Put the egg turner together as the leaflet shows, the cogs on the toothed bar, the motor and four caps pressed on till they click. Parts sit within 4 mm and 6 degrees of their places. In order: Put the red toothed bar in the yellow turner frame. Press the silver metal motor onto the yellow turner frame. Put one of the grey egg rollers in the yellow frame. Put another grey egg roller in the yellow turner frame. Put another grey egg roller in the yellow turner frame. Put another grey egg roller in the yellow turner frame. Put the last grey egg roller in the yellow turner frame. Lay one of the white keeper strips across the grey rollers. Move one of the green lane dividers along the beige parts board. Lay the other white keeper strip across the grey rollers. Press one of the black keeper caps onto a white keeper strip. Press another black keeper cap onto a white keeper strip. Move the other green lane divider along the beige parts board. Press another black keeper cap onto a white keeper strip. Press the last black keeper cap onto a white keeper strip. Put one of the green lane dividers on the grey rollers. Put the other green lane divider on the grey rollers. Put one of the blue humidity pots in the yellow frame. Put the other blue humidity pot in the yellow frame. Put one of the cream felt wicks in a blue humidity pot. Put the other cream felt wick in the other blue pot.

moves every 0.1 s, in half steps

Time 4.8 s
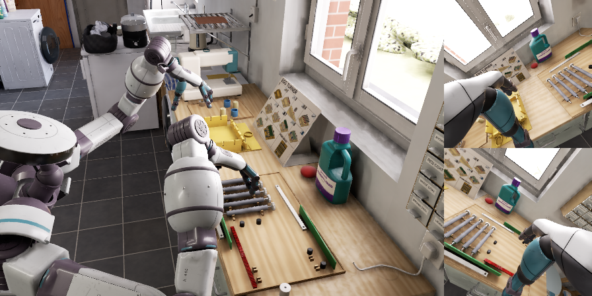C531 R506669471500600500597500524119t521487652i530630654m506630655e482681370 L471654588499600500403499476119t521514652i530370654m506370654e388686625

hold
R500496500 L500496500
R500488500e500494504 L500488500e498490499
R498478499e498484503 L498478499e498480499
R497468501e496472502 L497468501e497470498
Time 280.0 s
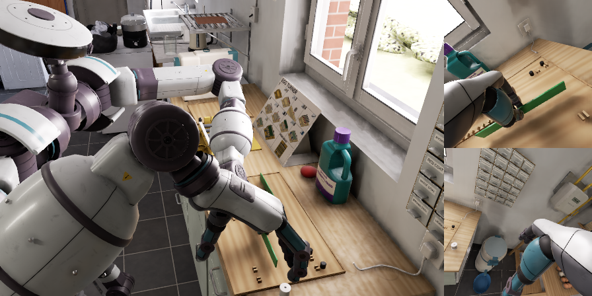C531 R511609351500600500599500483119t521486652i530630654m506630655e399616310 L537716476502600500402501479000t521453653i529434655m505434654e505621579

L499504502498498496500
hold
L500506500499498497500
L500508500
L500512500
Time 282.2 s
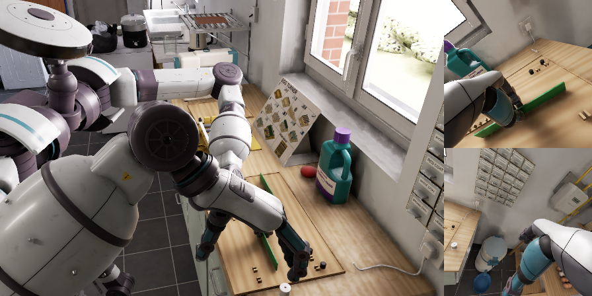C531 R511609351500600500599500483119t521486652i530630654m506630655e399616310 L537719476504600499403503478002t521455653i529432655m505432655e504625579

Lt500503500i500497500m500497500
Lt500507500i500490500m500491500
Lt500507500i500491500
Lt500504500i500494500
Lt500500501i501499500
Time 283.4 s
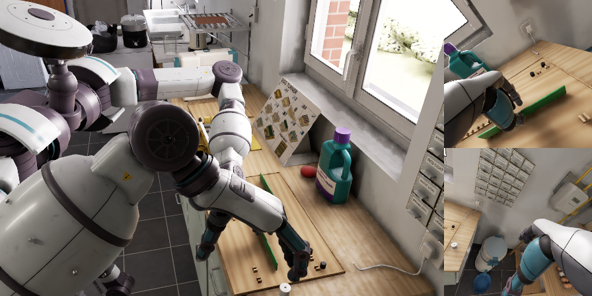C531 R511609351500600500599500483119t521486652i530630654m506630655e399616310 L537714476504600499403504478021t521463653i530421655m505421655e504622579

L553458470501508503500e510468480
L580480454502512504500e516480460
L597498446502514504500e520494451
L600498445501514503500e518496450
L588504452499512502500e516502449
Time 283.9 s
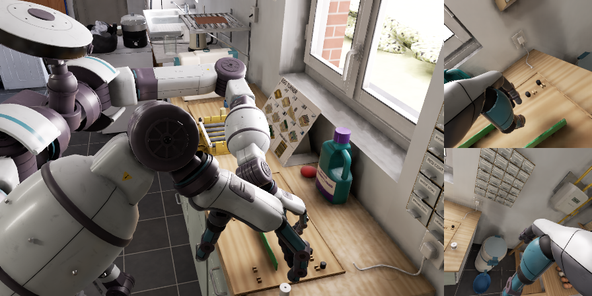C531 R511610351500600500599500483119t521486652i530630654m506630655e399616310 L557709465500600500401500487028t521466653i530418655m505417655e508618570

L573502461500510500500
L544512476
L519520489498502499500
L505516496
hold
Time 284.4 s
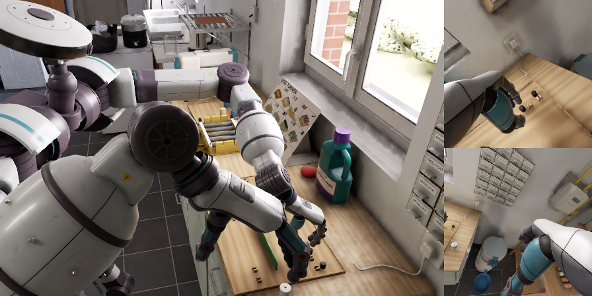C531 R511609351500600500599500483119t521486652i530630654m506630655e399616310 L568712460500600500400500492028t521466653i530418655m505417655e510620563

hold
hold
L500502500
hold
hold
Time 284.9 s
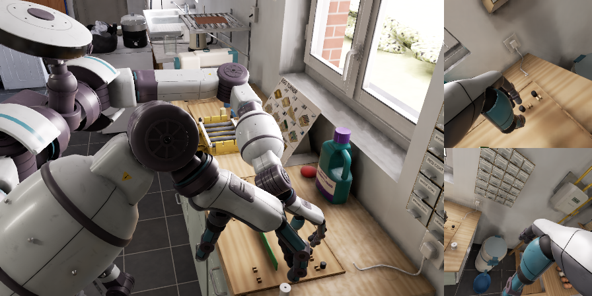C531 R511609351500600500599500483119t521486652i530630654m506630655e399616310 L568712460500600500400500492028t521466653i530418655m505417655e510620563

hold
L507506500
L516516501500502500500
L525530502
L527536503e503516488
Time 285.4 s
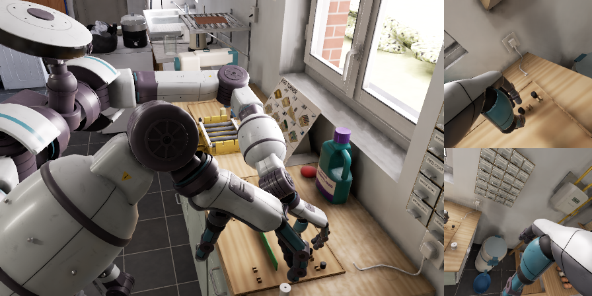C531 R511609351500600500599500483119t521486652i530630654m506630655e399616310 L571716460500600500400500493028t521466653i530418655m505417655e510622562

L518536502e503514488
L507528500
hold
L499504502
hold
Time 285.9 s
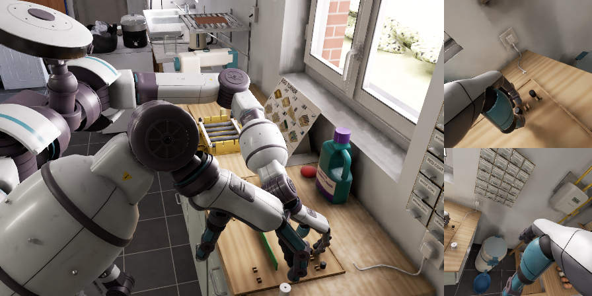C531 R511609351501600500599500483119t521486652i530630654m506630655e399616310 L573721460500600500400500493028t521466653i530418655m505417655e511624561

hold
hold
L500504500
L500504500
L500506500
L500506500
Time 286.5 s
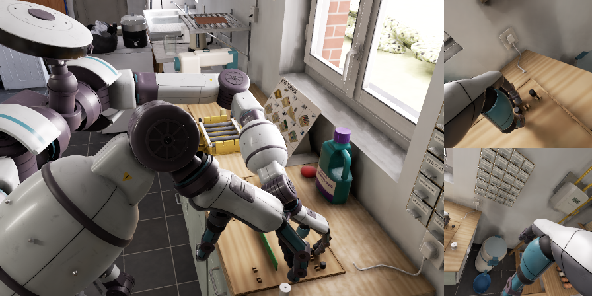C531 R511609351500600500599500483119t521486652i530630654m506630655e399616310 L573722460500600500400500493028t521466653i530418655m505417655e510625561

L500508500
L500510500
L500512500
L500500500
hold
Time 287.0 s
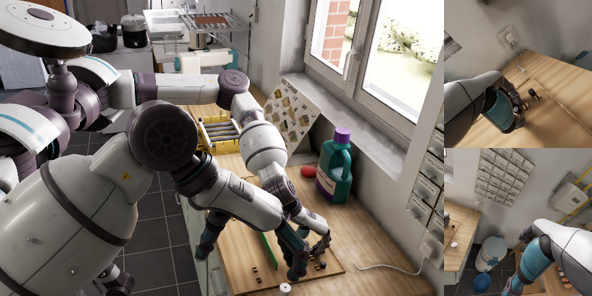C531 R511609351500600500599500483119t521486652i530630654m506630655e399616310 L573723460500600500400500493028t521466653i530418655m505417655e510626560

hold
hold
hold
hold
hold
L500498500t500498500i500502500m500502500
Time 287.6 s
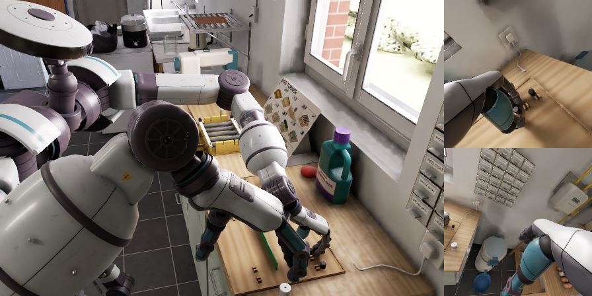C531 R511609351500600500599500483119t521486652i530630654m506630655e399616310 L573723460500600500400500493029t521466653i530418655m505417655e510626561

L499498502502498501500t500495500i500505500m500506500
Li500505500
L500500500500500500500t500496500i500505500m500506500
Lt500497500i500505500m500506500
Lt500497500i500506500m500506500
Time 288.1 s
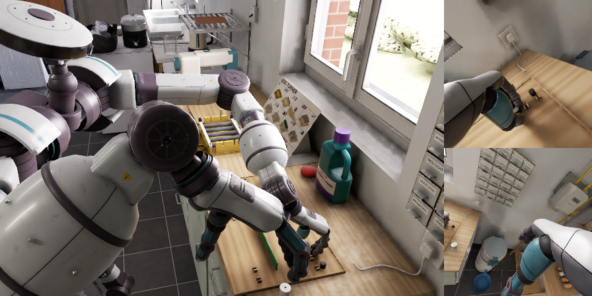C531 R511609351500600500599500483119t521486652i530630654m506630655e399616310 L573722460500600500400500492016t521461653i530424655m505425655e510626560

Lt500497501i500506500m500506500
Lt500496501i500506500m500506500
Lt500501500i500501500m500506500
Lt500496499i500503499m500501499
Lt501490497i499506498m501502498
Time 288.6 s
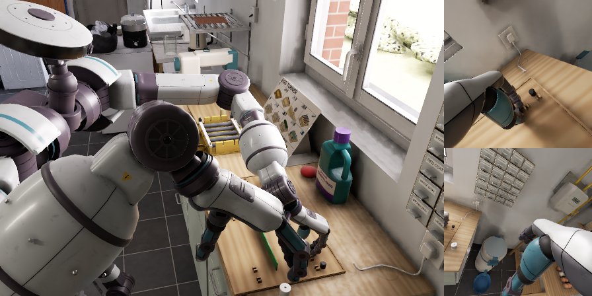C531 R511609351500600500599500483119t521486652i530630654m506630655e399616310 L573722460500600500400500492010t521460654i530429655m505431656e510626561

Lt501488497i499506498
hold
L500498500m500503498
L500490500
L499476502t501490497i500506497
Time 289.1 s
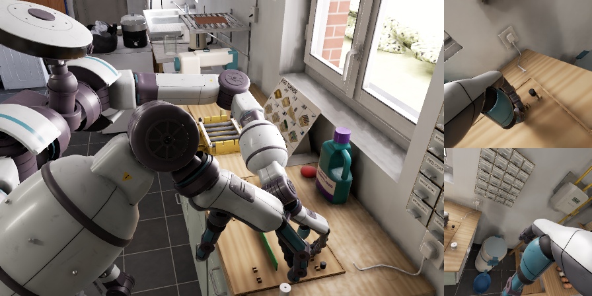C531 R511609351500600500599500483119t521486652i530630654m506630655e399616310 L573722460500600500400500492007t521458653i529430655m506430654e510626561

L497454508
L496440521500502500500e495462530
L487448553500506500500i500507498e484460561
L477470587500510500500t501489497m500504499e470472590
L472486606500512500500e458482609
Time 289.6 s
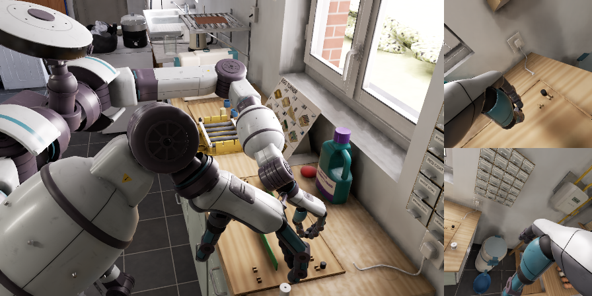C531 R511609351500600501599500483119t521486652i530630654m506630655e399616310 L570710470501600500400501496007t522458653i530430654m506430654e507618573

L472492610499512502500t501488496i499508497e453486606
L473496609501510503500m501504498e448488607
L474494607501510503500e443490603
L472492606500512500500e436490604
L471492607500512500500e429490599
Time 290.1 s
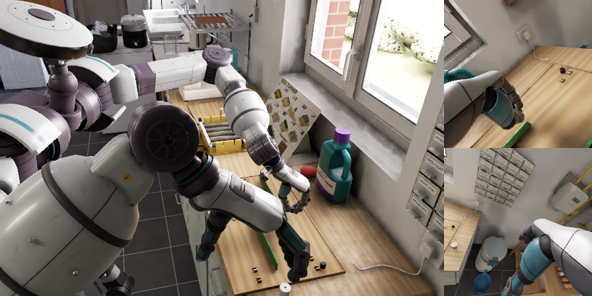C531 R511609351501600501599500483119t521486652i530630654m506630655e399617310 L563708498501600500400501506007t521458653i530430654m506430655e493615601

L471492607502512501500e425492594
L473492609501512503500e421492589
L471496607501510503500e417496584
L474494607499510502500e412496581
L475490605500512500500e408496576
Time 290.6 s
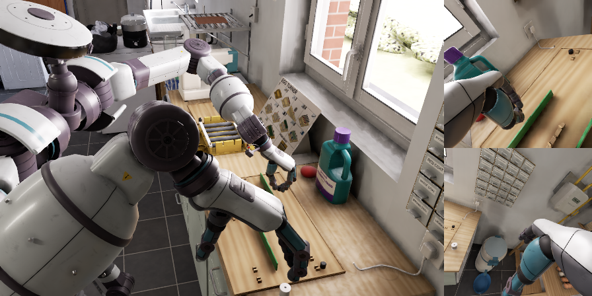C531 R511609351501600500599499483119t521486652i530630654m506630655e399616310 L555706526501600500401501517007t521458653i530430654m506430655e472613624

L471496607499512502500e408500569
L473490609500510500500
L473490609500510500500
L471494607499512502500
L472494606499512502500
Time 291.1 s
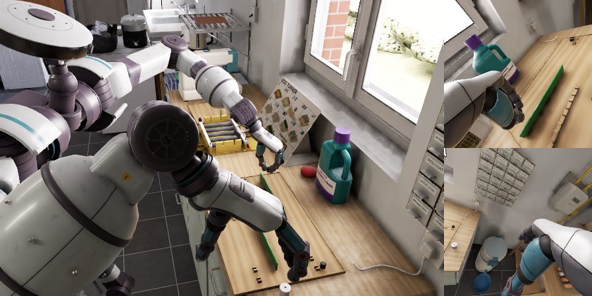C531 R511609351501600501599500483119t521486652i530630654m506630655e399616310 L548704554501600500404501527007t521458653i530430654m506430655e446615640

L472494606502510501500
L474492607502510501500
L474492607500512500500
L473492609500512500500
L471494607499510502500
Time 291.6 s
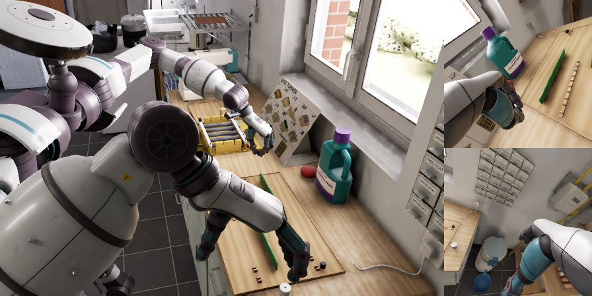C531 R511609351501600501599500483119t521486652i530630654m506630655e399616310 L540702581501600500407501537007t521458653i530430654m506430655e422619649

L474494607501510503500e426516512
L474494607502512501500e431518510
L472492606500512500500e438518508
L471492607500512500500e445512505
L473496604502512501500e455512504
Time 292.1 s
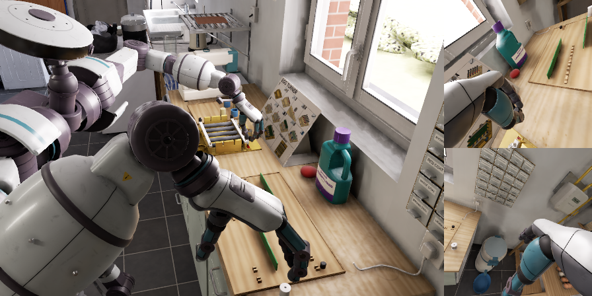C531 R511609351500600500599500483119t521486652i530630654m506630655e399617310 L533700609501600500411501546007t521458653i530430654m506430655e404623651

L479508589502510501500e469510504
L484522566501506503500e482506502
L492528535e494502501
L499526513e503500499
L500518500
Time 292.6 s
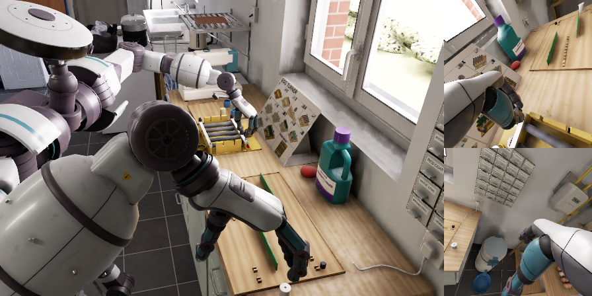C531 R511609351500600500599500483119t521486652i530630654m506630655e399617310 L529705624500600500414500551007t521458653i530430654m506430655e400624652

hold
hold
hold
hold
hold
hold
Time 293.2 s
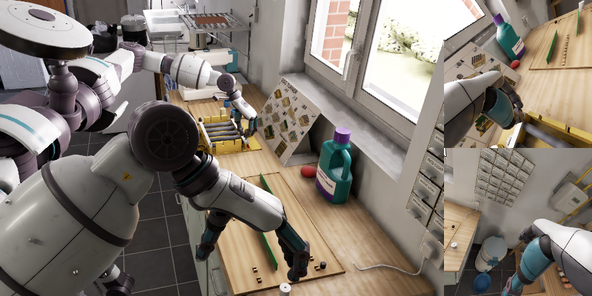C531 R511609351500600500599500483119t521486652i530630654m506630655e399617310 L529706623500600500414500550007t521458653i530430654m506430655e400624652

L499502502t501482494i500511496m500506497
L498504503503502499500t501479493i500513496m500507497
L497508505t502478492i500513495m500508496
L499510502
L500512500
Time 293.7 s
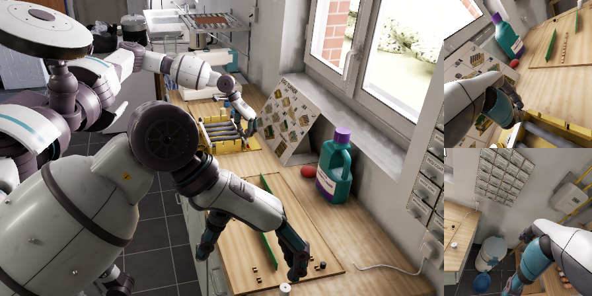C531 R511609351500600500599500483119t521486652i530630654m506630655e399617310 L529708624500600501414499551004t521456652i531432654m505430654e400624652

L500512500
L500512500
L500512500
L500512500
L500510500
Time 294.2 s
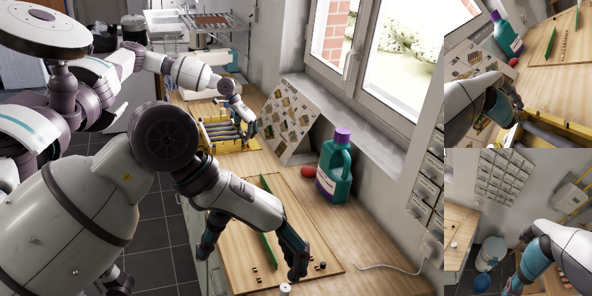C531 R511609351500600500599500483119t521486652i530630654m506630655e399617310 L529711624500600501414499551004t521455652i531432654m505430654e401624651

L500510500
L500512500
L500514500
L500516500
L500516500
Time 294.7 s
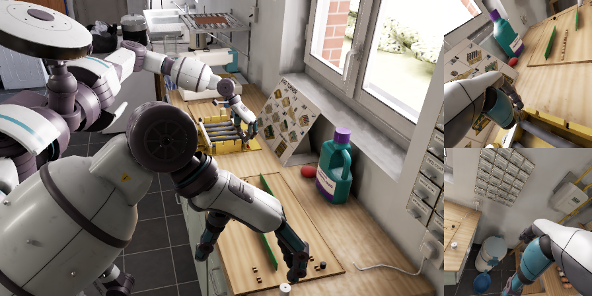C531 R511609351501600500599500483119t521486652i530630654m506630655e399617310 L529711624500600502414500551004t521456652i531432654m505431654e402623651

L499518502
L502502501
R503500502
hold
hold
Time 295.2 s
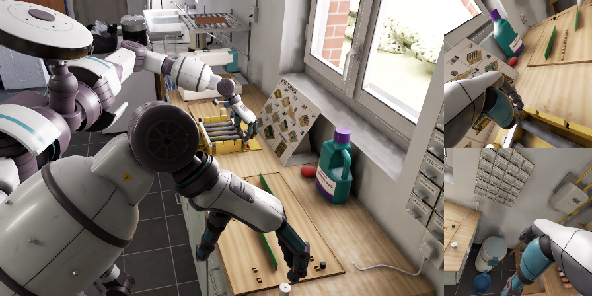C531 R511609351500600500599500483119t521486652i530630654m506630655e399617310 L529711624500600501414499551004t521456652i531432654m505431654e401623651

hold
hold
L500502500
L500500500
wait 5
Lt501490497i499506498m501505498
Lt500499500i500501500m500501500
Lt500501500i500499500m500499500
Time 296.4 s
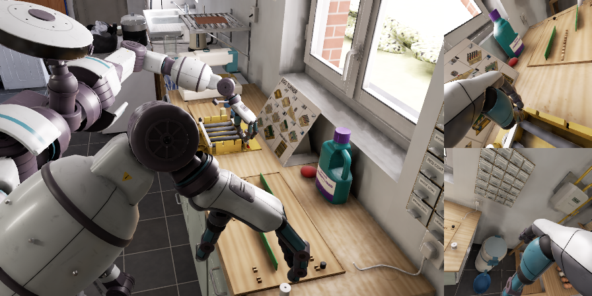C531 R511609351500600500599500483119t521486652i530630654m506630655e399617310 L529711624500600501414499551007t521457653i531431654m505430655e401623651

hold
Lt500500499i500499499m500499499
Lt500500499m500499500
Lt500504500i500495500m500494500
Lt500508501i499490501m501490500
Li499489501
Lt500503500i499495500m501496500
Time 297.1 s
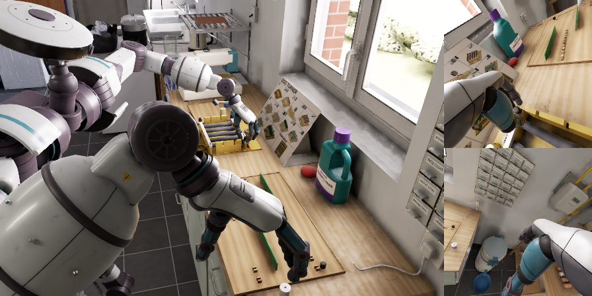C531 R511609351500600500599500483119t521486652i530630654m506630655e399617310 L529711624500600501414499551025t521465653i531420655m505419654e401623651

Lt500499500i499499500m501500500
Lm500501500
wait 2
L500490500
L499476497t500503500i500498500m500498500
L505458482500494500500i500497500m500497500
L511452462500488500500
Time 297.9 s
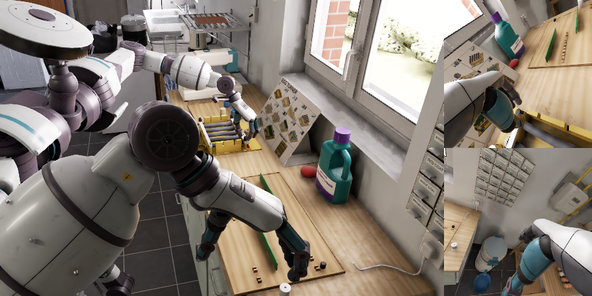C531 R511609351500600500599500483119t521486652i530630654m506630655e399617310 L529707623500600501413499550027t521466653i530418654m506418654e400623652

L518468431500480500500i500499500
L526490405500474500500
L531502389500470500500
L532504387500468500500
L530504391500468500500
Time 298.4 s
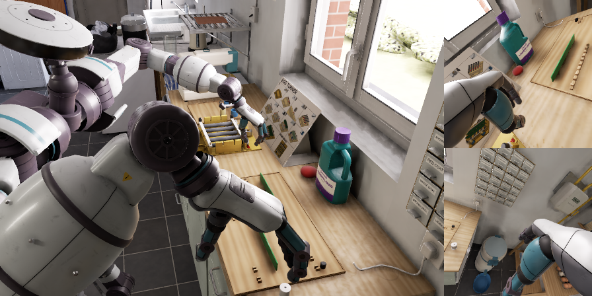C531 R511609351500600500599500483119t521486652i530630654m506630655e399617310 L536703599499600501404499529029t521466653i530417654m506417654e410620651

L530504391501470498500
L530504391499470497500
L531504389498468499500
L530506391500468500500e613480466
L531504389501468498500e618478457
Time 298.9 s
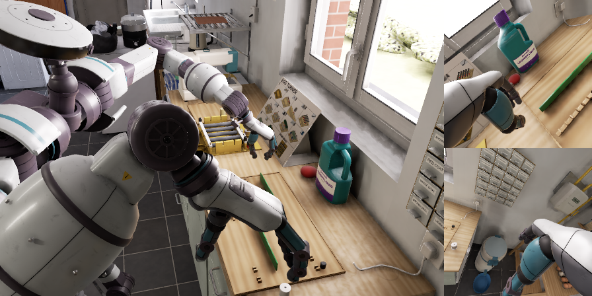C531 R511609351500600500599500483119t521486652i530630654m506630655e399617310 L543705571499600501400499501029t521466653i530417654m506417654e434617645

L533502390501468498500e627478444
L529506385500468500500
L528506390500468500500
L528506390500468500500
L530504391500470500500e619494408
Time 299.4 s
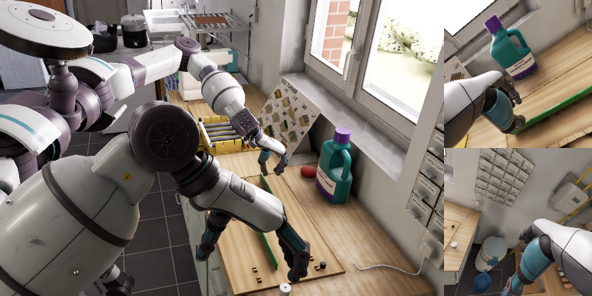C531 R511609351500600500599500483119t521486652i530630654m506630655e399617310 L551705543499600501404500472029t521466653i530417654m506417654e466614628

L531504389500470500500
L531504389502470501500
L529504388502468501500e600506386
L528506390501468498500e591506380
L530504391501470498500e581508378
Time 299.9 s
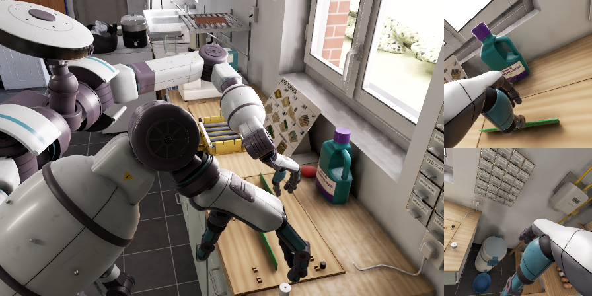C531 R511609351500600500599500483119t521486652i530630654m506630655e399617310 L560706515500600500416500446029t521466653i530417654m506417654e493615600

L527508391500470500500e573516376
L531502389500470500500e564516372
L530504391500468500500e556520369
L530502391501468498500e547520368
L527506391501470498500e538524367
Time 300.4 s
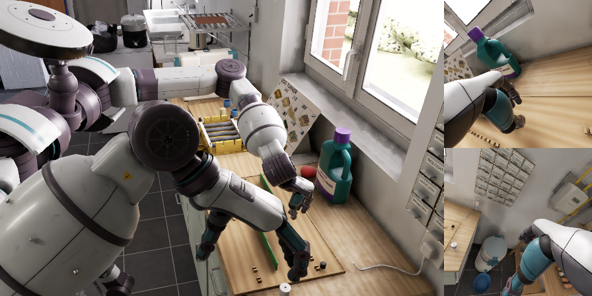C531 R511609351500600500599500483119t521486652i530630654m506630655e399617310 L568708487499600500434500425029t521466653i530417654m506417654e509619567

L530504391500470500500e530524365
L532502392500470500500e522524362
L530506391501470498500e513526358
L528506390501470498500e505526356
L529502393499470497500e496524355
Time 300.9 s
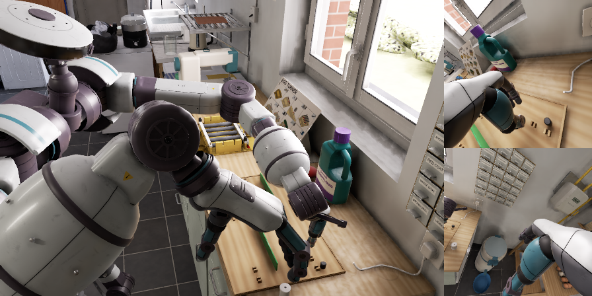C531 R511609351500600500599500483119t521486652i530630654m506630655e399617310 L576709458499600500457500410029t521466653i530417654m506417654e514626531

L526510405501472498500e485526364
L522512421501478498500e480522380
L513518451499486497500
L506522480
L503516499
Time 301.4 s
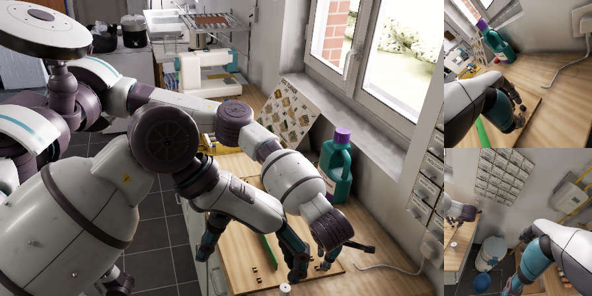C531 R511610351500600500599500483119t521486652i530630654m506630655e399617310 L580713441499600501473500404029t521466653i530417654m506417654e510632506

hold
hold
hold
hold
hold
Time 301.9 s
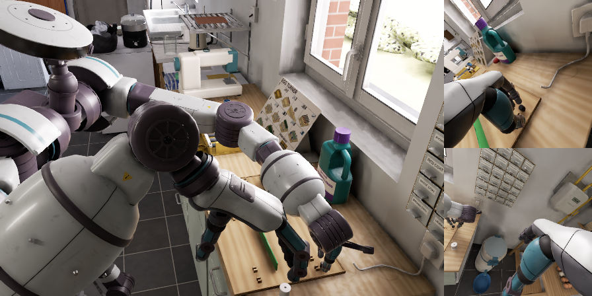C531 R511609351500600500599500483119t521486652i530630654m506630655e399617310 L580713441500600500473500404029t521466653i530417654m506417654e510632506

hold
hold
hold
L503506507
L506512516
